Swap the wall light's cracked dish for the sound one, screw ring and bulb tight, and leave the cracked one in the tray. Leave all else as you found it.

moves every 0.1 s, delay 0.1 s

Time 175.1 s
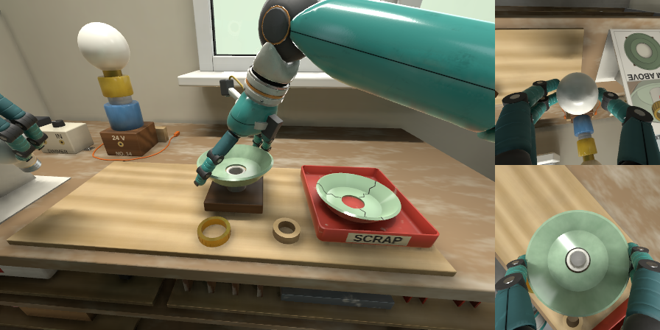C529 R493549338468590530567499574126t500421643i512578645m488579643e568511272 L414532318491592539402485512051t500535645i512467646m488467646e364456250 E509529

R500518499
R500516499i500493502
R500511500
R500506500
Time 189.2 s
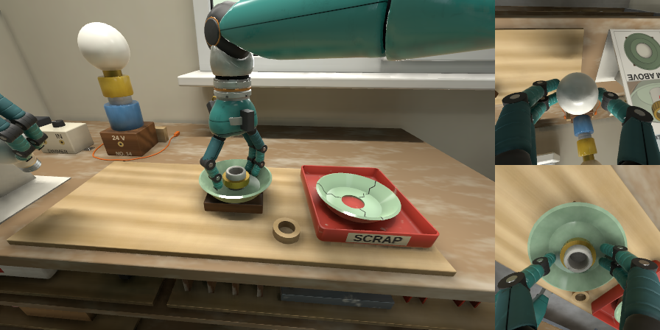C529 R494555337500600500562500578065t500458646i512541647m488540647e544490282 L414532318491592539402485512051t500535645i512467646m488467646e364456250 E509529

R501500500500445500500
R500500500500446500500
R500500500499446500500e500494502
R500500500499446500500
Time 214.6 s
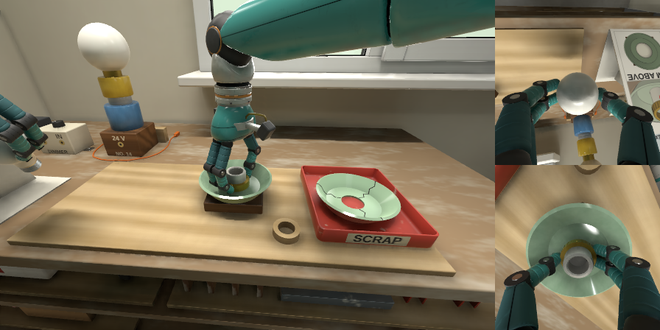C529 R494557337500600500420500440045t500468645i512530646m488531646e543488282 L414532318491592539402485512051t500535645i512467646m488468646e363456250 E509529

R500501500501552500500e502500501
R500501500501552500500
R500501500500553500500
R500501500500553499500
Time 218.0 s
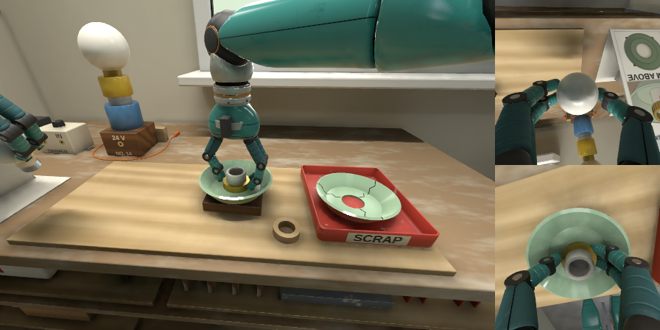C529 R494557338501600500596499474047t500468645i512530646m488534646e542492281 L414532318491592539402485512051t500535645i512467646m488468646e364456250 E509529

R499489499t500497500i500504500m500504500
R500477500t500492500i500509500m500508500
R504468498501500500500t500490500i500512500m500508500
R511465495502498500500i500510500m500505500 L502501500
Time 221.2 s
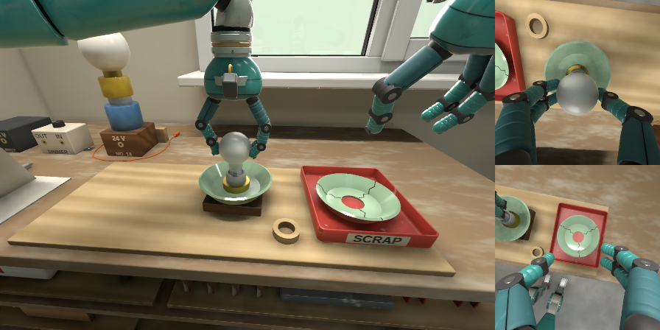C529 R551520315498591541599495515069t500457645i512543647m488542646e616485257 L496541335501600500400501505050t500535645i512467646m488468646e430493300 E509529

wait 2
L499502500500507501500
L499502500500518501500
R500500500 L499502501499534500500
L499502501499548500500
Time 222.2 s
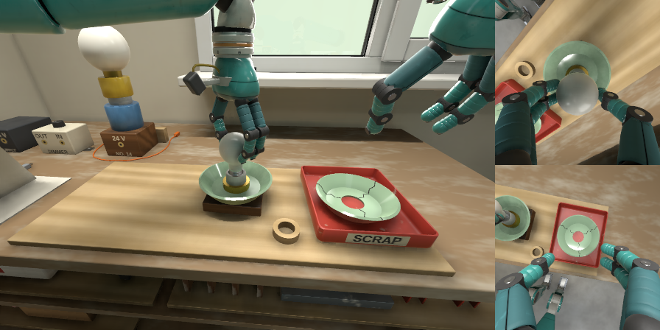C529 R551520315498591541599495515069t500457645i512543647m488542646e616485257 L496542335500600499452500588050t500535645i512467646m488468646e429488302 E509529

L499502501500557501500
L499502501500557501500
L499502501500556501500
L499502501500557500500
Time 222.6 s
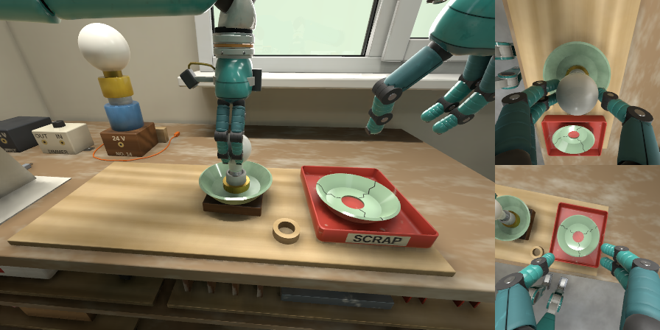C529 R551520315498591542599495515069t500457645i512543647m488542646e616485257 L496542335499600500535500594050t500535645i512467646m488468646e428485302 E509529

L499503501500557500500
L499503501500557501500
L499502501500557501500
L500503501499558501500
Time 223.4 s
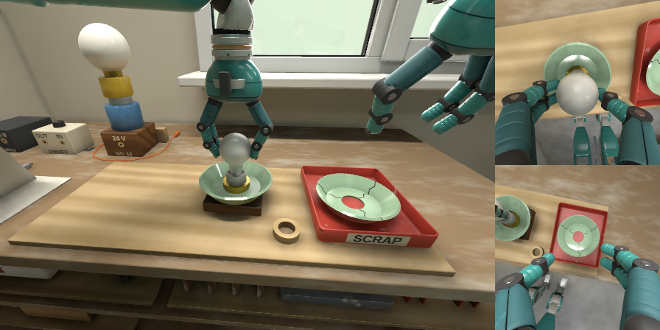C529 R551520315498591541599495515069t500457645i512543647m488542646e616485257 L496542334500600501588500452050t500535645i512467646m488468646e427480303 E509529

L499502501500557500500
L499502501499557500500
L500502501499557501500
L500502501500557501500i500514498
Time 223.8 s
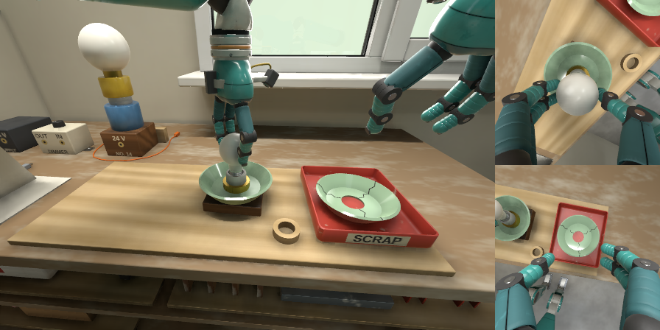C529 R551520315498591541599495515069t500457645i512543647m488542646e616485257 L496542334501600500521500402050t500535645i512468646m488468646e427478303 E509529

L500502501500557500500
L499502501500556500500
L499502501500548500500
L500502501500536501500
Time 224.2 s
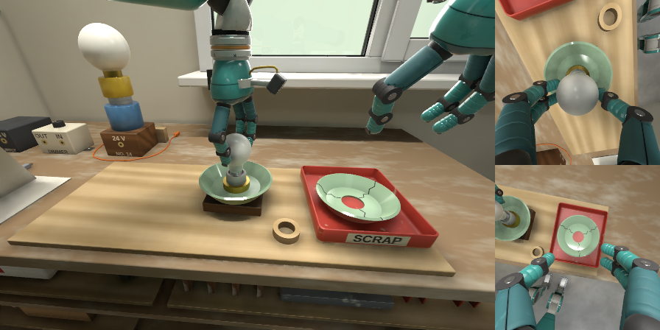C529 R551520315498591542599495515069t500457645i512543647m488542646e616485257 L496543335501600500441501419050t500535645i512467646m488468646e427477303 E509529

L500502501500521501500
L499502501500508500500
hold
hold
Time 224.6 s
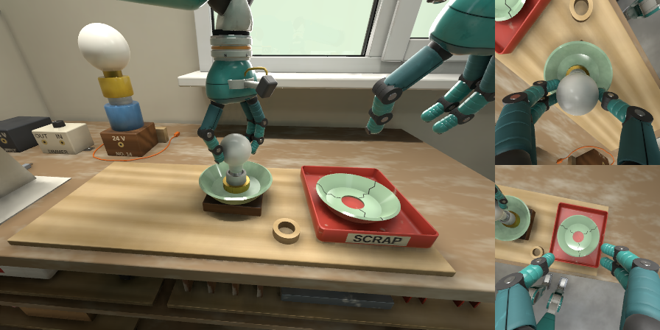C529 R551520315498591542599495515069t500457645i512543647m488542646e616485257 L496543335501600500422501437050t500535645i512467646m488468646e427477303 E509529

L499501501t500489498i500508499m500508499
Lt500498500i500502500m500501500
L500500501500498500500t500501500i500499500m500499500
L499500501500494500500t500502500i500498500m500498500
L499500500500484501500t500503500i500496500m500497500
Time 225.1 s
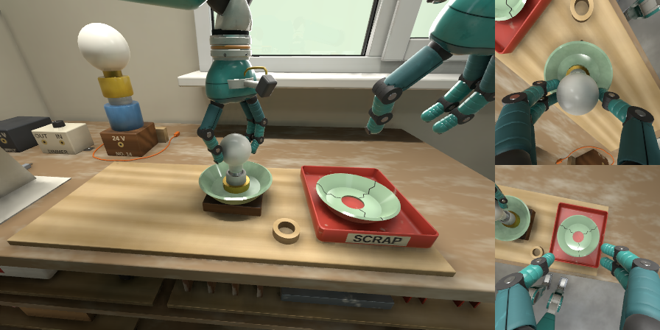C529 R551520315498591541599495515069t500457645i512543647m488542646e616485257 L496543335501600500425501434054t500537645i512466646m488466646e427477303 E509529

L500500500500472501500t500506500i500493500m500493500
L501500500500459500500t500510500i500488500m500489500
L500500499500448500500t500508500i500491500
L500499499500444500500t500504500
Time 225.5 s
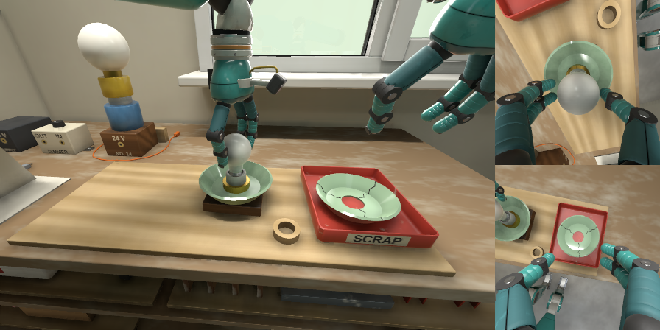C529 R551520315498591542599495515069t500457645i512543647m488542646e616485257 L496543335500600500476500403072t500545646i512456646m488457646e427477303 E509529

L501499499500444500500t500501500
L501499500501442500500
L501500500501443500500
L500500500500443499500
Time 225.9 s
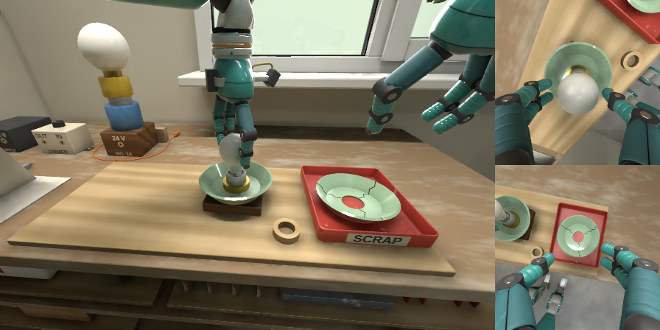C529 R551520315498591542599495515069t500457645i512543647m488542646e616485257 L496542334500600500558500419075t500546646i512454646m488455646e428478303 E509529

L500500500500443499500
L500499500500443500500e501507500
Re501497500 L500500500500443500500
L500501501501443500500
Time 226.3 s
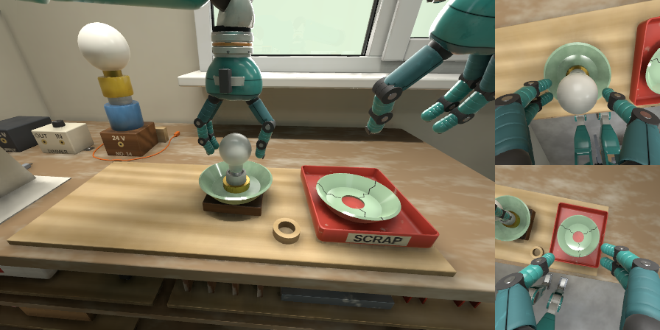C529 R551520315498591541599495515069t500457645i512543647m488542646e616484257 L496542335500600499600500492075t500546646i512454646m488455646e427481303 E509529

L500499501501443500500
L500501500500444500500
L500500500500443500500
L500500500500443500500
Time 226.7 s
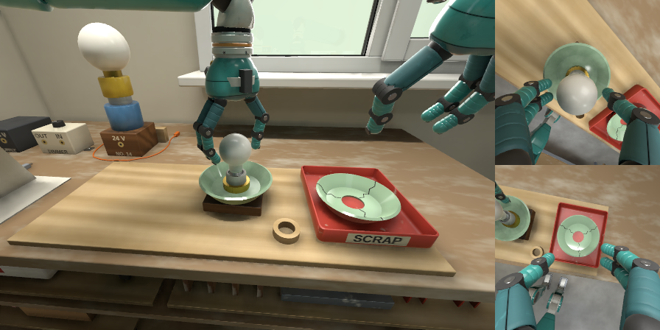C529 R551520315498591541599495515069t500457645i512543647m488542646e617484257 L496542335500600500570500571075t500546646i512454646m488455646e428483303 E509529

L500500500500443500500
L499501500501443500500
L499501500501443500500
L500500500500443499500
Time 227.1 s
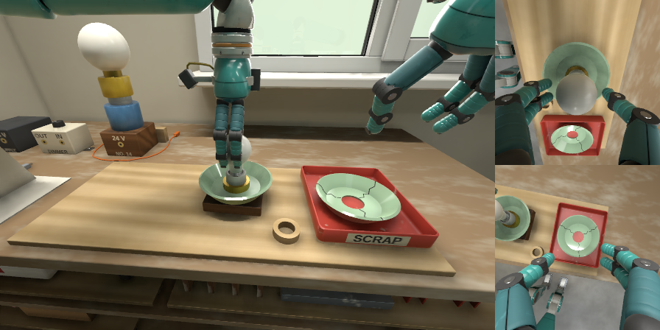C529 R551520315498591541599495515069t500457645i512543647m488542646e616484257 L496542335500600500490500600075t500546646i512454646m488455646e428485302 E509529

L500500500500444499500e501510498
L500500499500443500500
L500501499500444500500
L500500500501454500500
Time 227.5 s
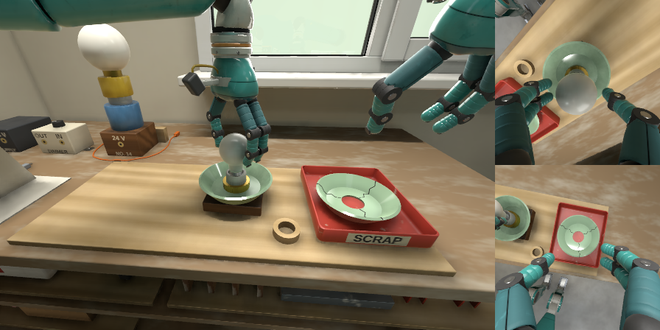C529 R551520315498591541599495515069t500457645i512543647m488542646e617484257 L496542335500600500418501558075t500546646i512454646m488455646e428489301 E509529

L499500500500467500500
L500500500500482500500
L500500500
L500500500500499500500
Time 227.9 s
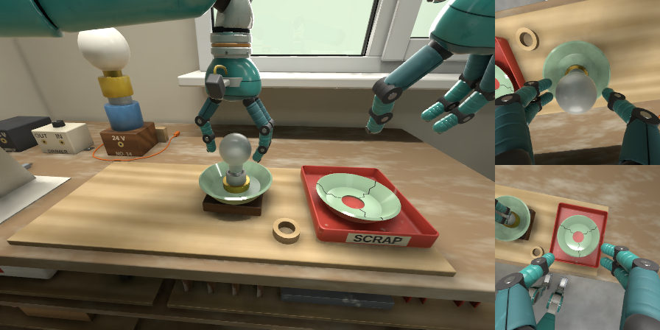C529 R551520315498591541599495515069t500457645i512543647m488542646e617484257 L496542335500600500405500530075t500546646i512454646m488455646e429490301 E509529

hold
hold
Lt500496500i500505500m500505500
Lt500488500i500513500m500513500
Lt500488500
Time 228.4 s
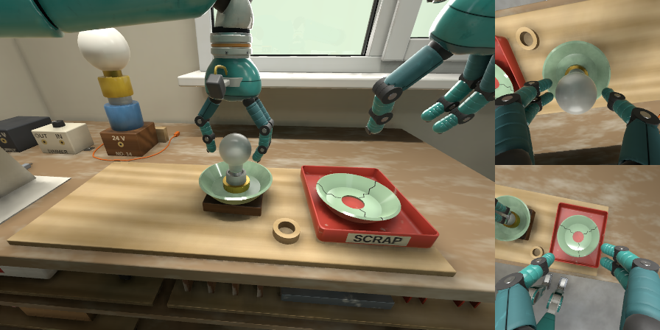C529 R551520315498591541599495515069t500457645i512543647m488542646e617484257 L496542335500600500404500529067t500543646i512459646m488459646e429490301 E509529

Lt500488500i500512501m500512501
Lt500488500m500503501
Lt500497499i500502500m500502500
Lt500490497i500507498m500507498
Lt500484496i500513497m500514497
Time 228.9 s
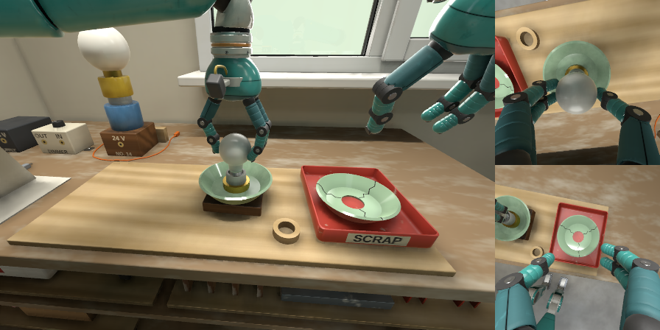C529 R551520315498591541599495515069t500457645i512543647m488542646e616484257 L496542335500600500404500529054t500535646i512464647m488464647e428490301 E509529

L500500500500502500500t500483496i500515497m500514497
L500500499500510500500t500482496i500516497m500515497
L501500499500521500500m500515497
L501501500500535501500i500515497
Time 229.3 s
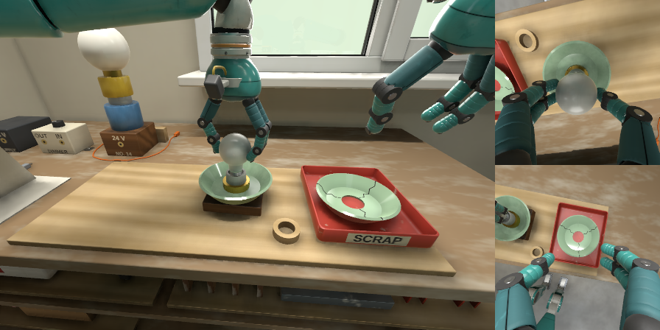C529 R551520315498591541599495515069t500457645i512543647m488542646e616484257 L496542335500600500408500540051t500534645i512466647m488466646e428490301 E509529

L501501500500547501500
L500501500500552500500
L500501500499554500500
L500501500499554501500
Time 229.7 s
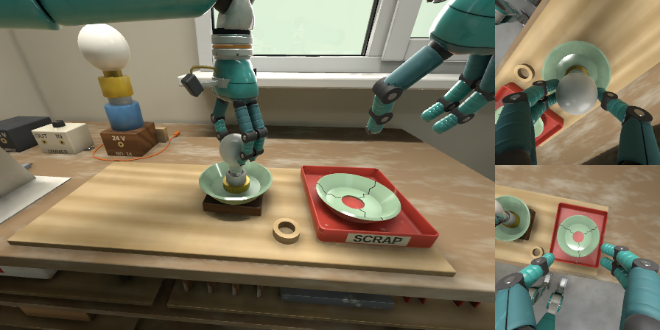C529 R551520315498591541599495515069t500457645i512543647m488542646e617484257 L496542335500600500456500590051t500534645i512466646m488467646e428487302 E509529

L501501500500554500500
L500501500500553500500
L500501500500554500500
L500501500500554500500
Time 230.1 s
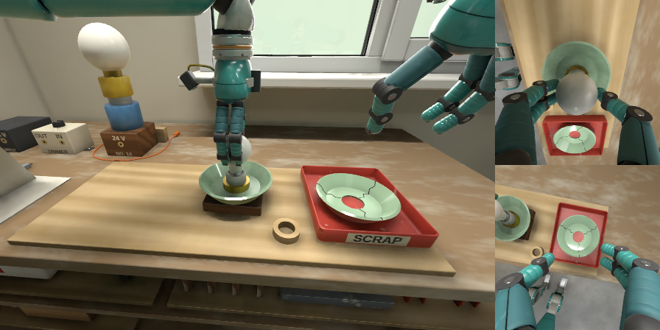C529 R551520315498591541599495515069t500457645i512543647m488542646e616484257 L496542335500600500536500593051t500534645i512466646m488467646e428484302 E509529

L500501500500554501500
L500501500500554501500
L500501500499554500500
L500501500499554500500
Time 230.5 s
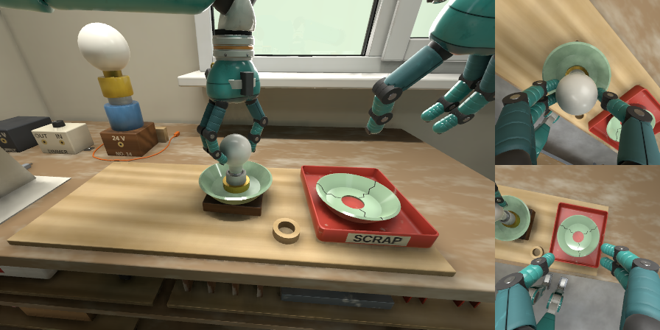C529 R551520315498591541599495515069t500457645i512543647m488542646e616484257 L496543335500600500593500537051t500534645i512466646m488467646e428482303 E509529

L500501500500553500500
L500501500500553501500
L500501500500554501500
L500501500500554500500
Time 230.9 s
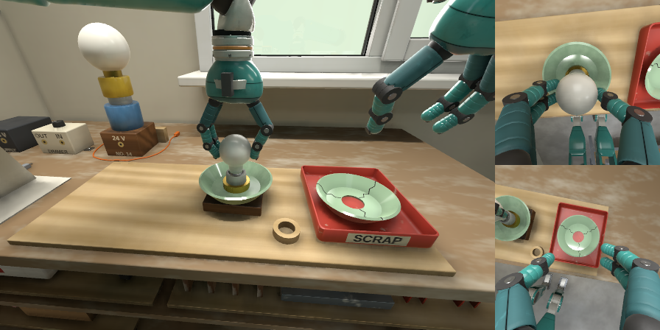C529 R551520315498591541599495515069t500457645i512543647m488542646e617484257 L496543334500600500590500457051t500534645i512466646m488466646e428480303 E509529

L500501500500553500500
L500501500500554501500
L500501501500554501500
L500501501500554500500
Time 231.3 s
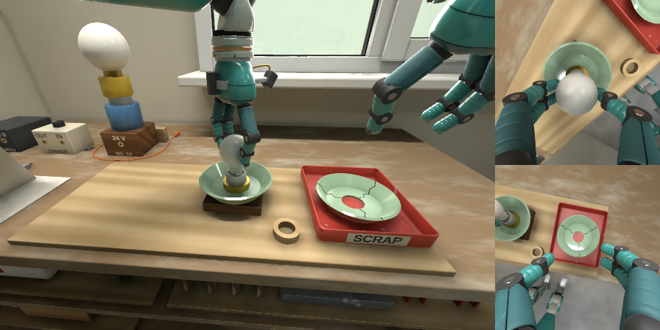C529 R551520315498591541599495515069t500457645i512543647m488542646e617484257 L496543334500600500530500405051t500534645i512466646m488467646e427478303 E509529

L500501501500553500500
L500501501500554501500
L500501501500552501500
L500501501500544500500
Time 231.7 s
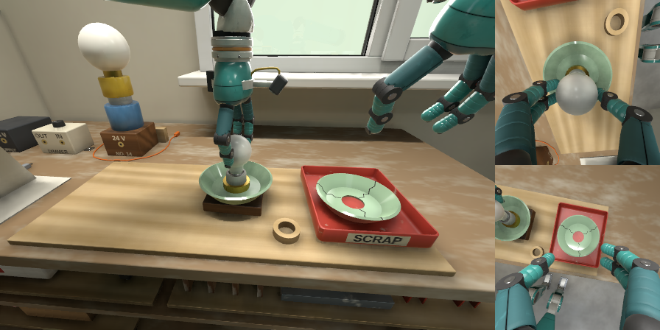C529 R551520315498591541599495515069t500457645i512543647m488542646e617484257 L496543334500600500452500412051t500534645i512467646m488467646e427477304 E509529

L500501500500533500500
L500501500500518500500
hold
hold
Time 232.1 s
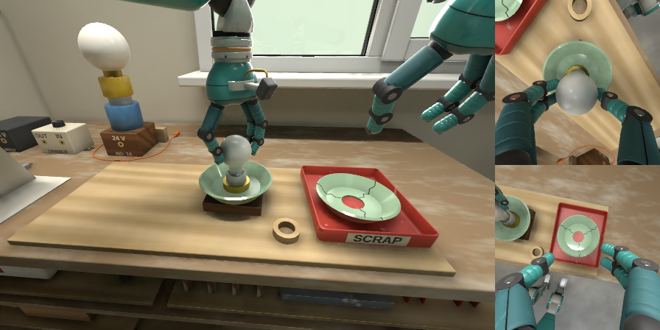C529 R551520315498591541599495515069t500457645i512543647m488542646e617484257 L496543334500600500421500439051t500534645i512466646m488467646e427476303 E509529

L501500500t500486497i500511498m500511498
Lt500495499i500504499m500504499
L501500500500498500500t500501500i500499500m500499500
L500500500500494500500t500502500i500498500m500498500
L500499500500484500500t500503500i500497500m500497500
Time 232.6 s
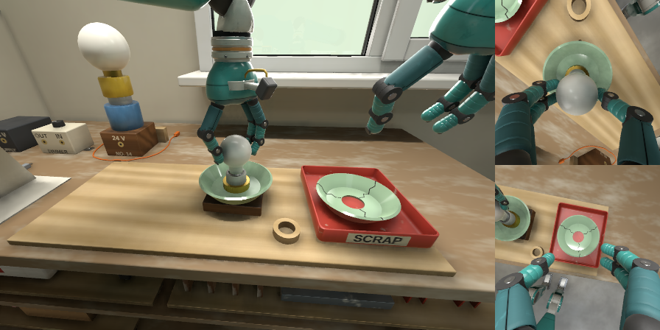C529 R551520315498591541599495515069t500457645i512543647m488542646e617484257 L496543334500600500422500437054t500536645i512465646m488465646e427476303 E509529

L500499500500472500500t500504500i500496500m500496500
L500500500500460500500t500511500i500490500m500490500
L500500500501451500500t500509500
L500500500501448500500t500506500
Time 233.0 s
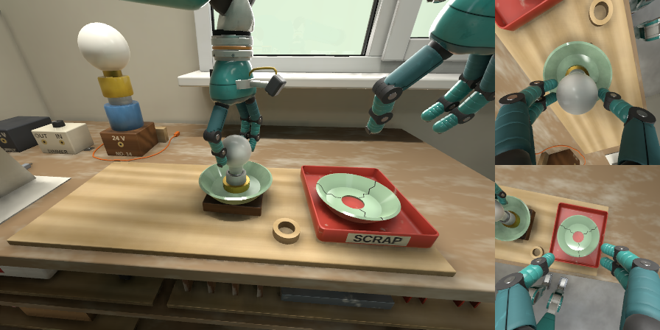C529 R551520315498591542599495515069t500457645i512543647m488542646e616484257 L496543334500600500461500408067t500543646i512459647m488459646e427477303 E509529

L500500499500447499500
L501500500500448499500
L501499500500447500500
L501499500500447500500
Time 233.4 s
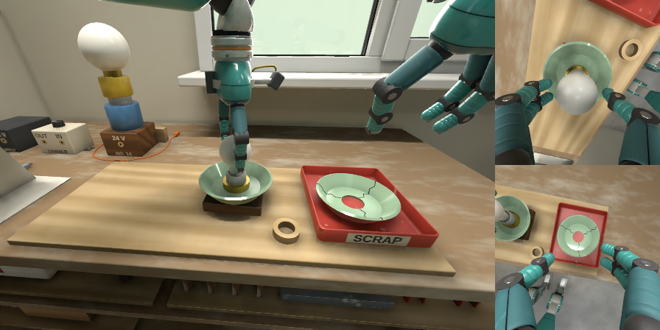C529 R551520315498591541599495515069t500457645i512543647m488542646e616484257 L496543334500600500540500408075t500547645i512455646m488455646e428478303 E509529

L500500500501447500500
L500500500501447500500
L500500501500448499500
L500500501500447499500e500508499
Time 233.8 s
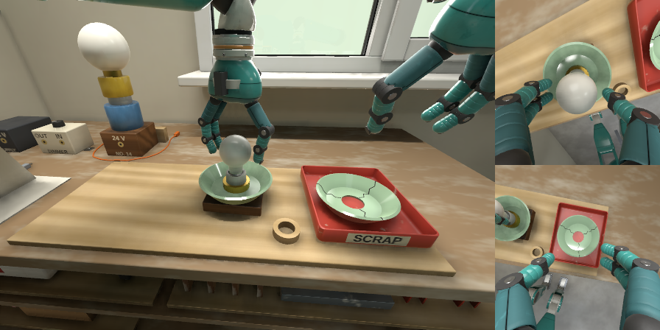C529 R551520315498591541599495515069t500457645i512543647m488542646e616484257 L496542334500600500594500465075t500547645i512455646m488455646e428480303 E509529

L500501500500447500500
L500501500500447500500
L500500500501447500500
L500500500501447500500
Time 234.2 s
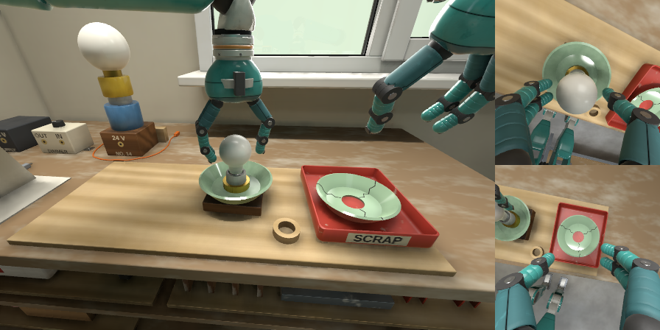C529 R551520315498591541599495515069t500457645i512543647m488542646e617484257 L496542335500600500590500544075t500547645i512455646m488455646e428482303 E509529

L500500500500447500500
L500500501500447500500
L500500500500447500500
L499501500500448500500
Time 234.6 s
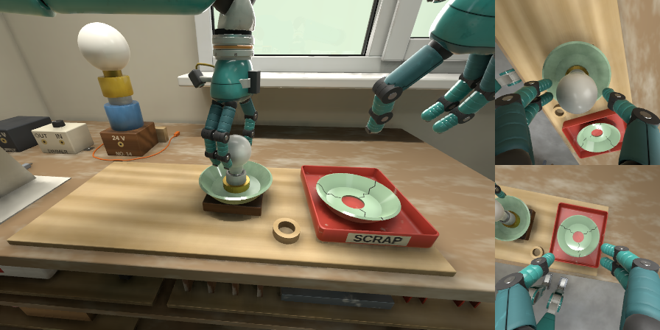C529 R551520315498591541599495515069t500457645i512543647m488542646e617484257 L496542335500600500531500595075t500547645i512455646m488455646e428484302 E509529

L499500500501447500500
L499500500501448500500
L500500499500447499500
L500500499500447499500
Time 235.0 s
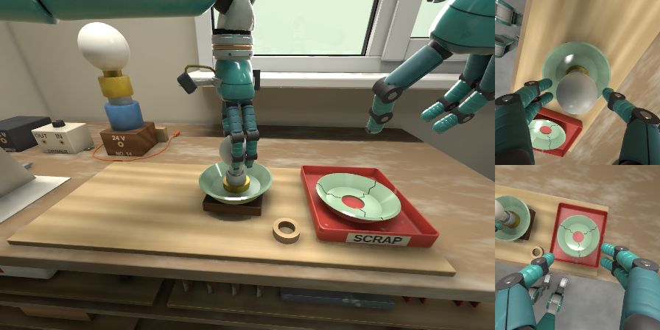C529 R551520315498591541599495515069t500457645i512543647m488542646e617484257 L496542335500600500452500588075t500547645i512455646m488455646e428487302 E509529

L500500500500450500500
L500500500500457500500e503509498
L500501499500467500500
L500501500500483500500
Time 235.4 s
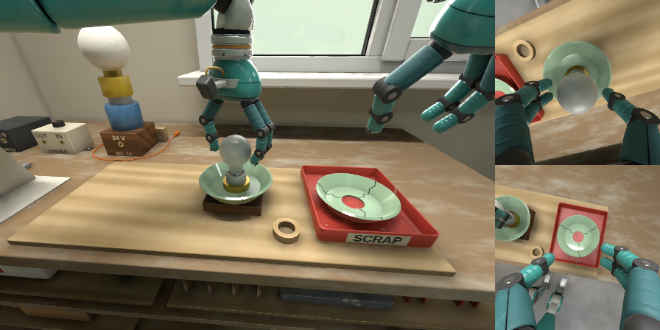C529 R551520315498591542599495515069t500457645i512543647m488542646e617484257 L496542334500600500407500536075t500547645i512455646m488455646e429490301 E509529

L500500500500495500500
hold
hold
Lt500496500i500504500m500505500
Lt500488500i500512500m500513500
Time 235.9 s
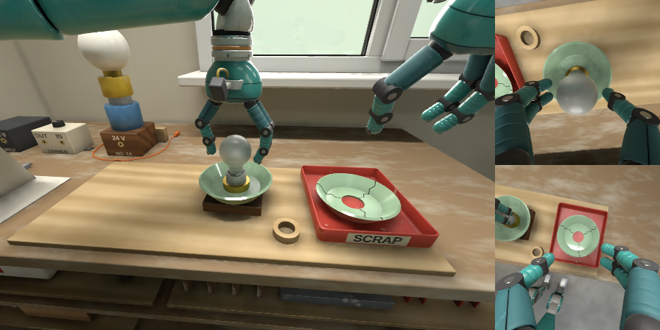C529 R551520315498591541599495515069t500457645i512543647m488542646e616484257 L496543334500600500404500527075t500547645i512455646m488455646e429491301 E509529

Lt500488500i500512500
Lt500488500i500512500m500512500
Lt500488500i500512500m500512500
Lt500499500i500501500m500501500
